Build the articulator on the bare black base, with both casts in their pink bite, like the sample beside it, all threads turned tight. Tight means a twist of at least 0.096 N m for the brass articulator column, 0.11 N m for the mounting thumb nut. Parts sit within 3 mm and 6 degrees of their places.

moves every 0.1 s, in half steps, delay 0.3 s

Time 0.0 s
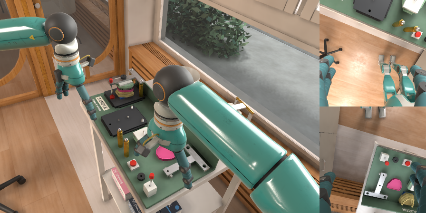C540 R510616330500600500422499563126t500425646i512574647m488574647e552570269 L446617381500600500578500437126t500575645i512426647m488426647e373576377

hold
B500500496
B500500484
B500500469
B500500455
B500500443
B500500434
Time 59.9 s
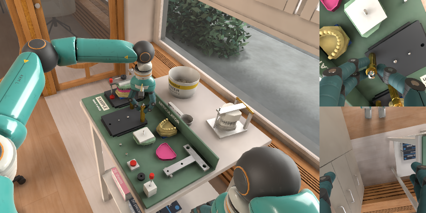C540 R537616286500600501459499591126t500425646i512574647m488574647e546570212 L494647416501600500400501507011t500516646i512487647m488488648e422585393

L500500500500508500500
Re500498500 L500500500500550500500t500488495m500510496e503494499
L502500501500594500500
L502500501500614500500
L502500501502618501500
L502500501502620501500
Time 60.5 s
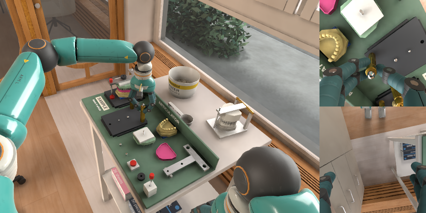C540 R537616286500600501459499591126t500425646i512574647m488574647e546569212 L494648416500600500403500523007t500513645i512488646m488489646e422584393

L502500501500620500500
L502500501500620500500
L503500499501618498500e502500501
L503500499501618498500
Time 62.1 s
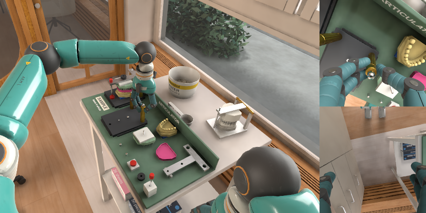C540 R537616286500600501459499591126t500425646i512574647m488574647e546569212 L495648415500600499581499441007t500513645i512488646m488489646e423587394

L498500499500618500500
L499500502500620500500
L499500502500620500500
L499500502501620498500
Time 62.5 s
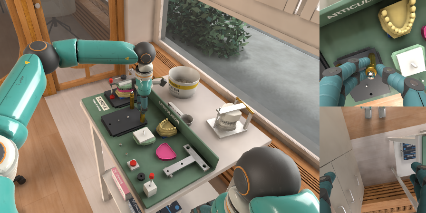C540 R537616286500600501459499591126t500425646i512574647m488574647e546569212 L494648415500600500505500400007t500513645i512488646m488489646e422586393

L499500502500612500500t500491496i500507497m500507497
L500500500500572500500t500497499i500502499m500503499
L500500500500528500500t500501500i500499500m500499500
Lt500502500i500498500m500498500
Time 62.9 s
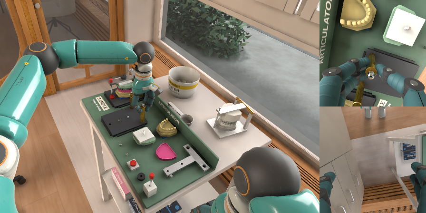C540 R537616286500600501459499591126t500425646i512574647m488574647e546569212 L494648415500600500425500433007t500513645i512488646m488489646e422587394

L501500498500490500500t500503500i500497500m500497500
L501500498500448500500t500504500i500496500m500496500e500492500
L501500498500404500500t500505500i500495500m500493500
L501498498500384500500t500503500i500497500m500494500
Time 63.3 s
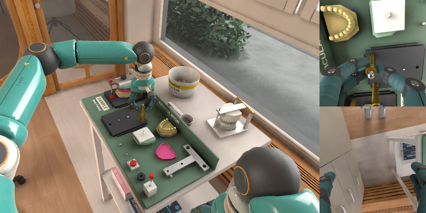C540 R537616286500600501459499591126t500425646i512574647m488574647e546569212 L494648415500600499408500461010t500515645i512486646m488488647e422588394

L503500499497382501500m500496500
L503500499498382499500m500499500
L503500499500380500500
L503500499500380500500
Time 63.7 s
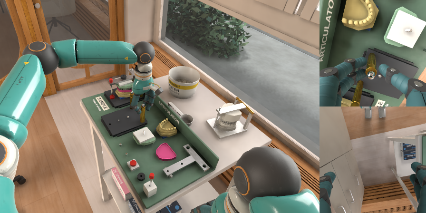C540 R537616286500600501459499591126t500425646i512574647m488574647e546569212 L494648415500600500446500416021t500519645i512482646m488482647e422587394

L503500502500382500500e504494500
L502500504499382502500
L502500501498380499500
L502500501498380499500
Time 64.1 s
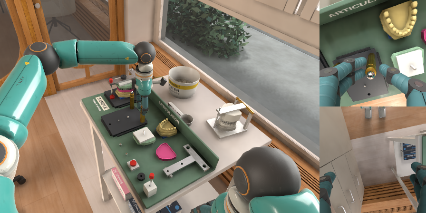C540 R537616286500600501459499591126t500425646i512574647m488574647e546569212 L495648415500600500531500405021t500520645i512482646m488481647e423587394

L501500503500382500500
L501500503499382502500
L499500502499380502500e500492500
L498500503500380500500
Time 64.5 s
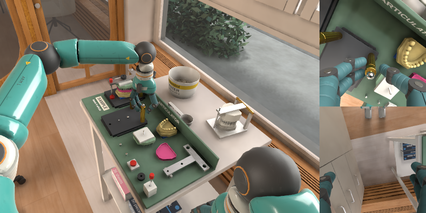C540 R537616286500600501459499591126t500425646i512574647m488574647e546569212 L495648415501600499593499464021t500520645i512481646m488481647e423587394

L498500503500382500500
L496502502500382500500
L497500501500380500500
L497500501498380499500
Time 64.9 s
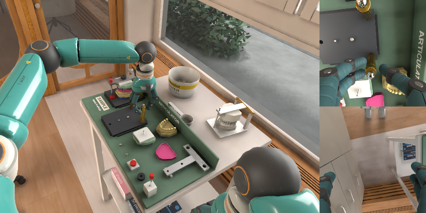C540 R537616286500600501459499591126t500425646i512574647m488574647e546569212 L495648416500600500587500550021t500520645i512481646m488481647e424586393

L497500501498382499500
L497500501499382502500e500492500
L498500499499382502500
L499498497498380499500
